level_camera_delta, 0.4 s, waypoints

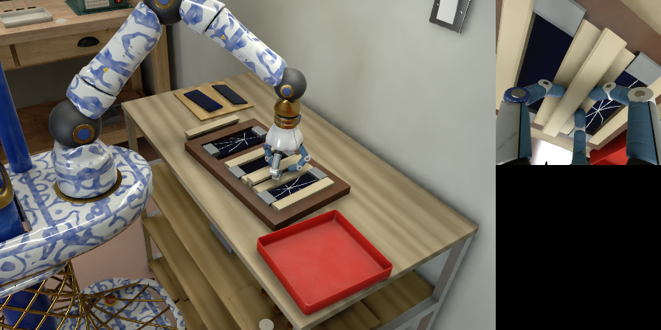R 109 713 939, -1 100 1, 60 1 -80, 37, tips 0 -30 136, 22 13 132, -19 14 130. Base. Camera 1592, 2 59 80, 100 -3 0

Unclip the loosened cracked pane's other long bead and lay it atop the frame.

R500502500498500500503t500496499i499500500m499500500 B500500500
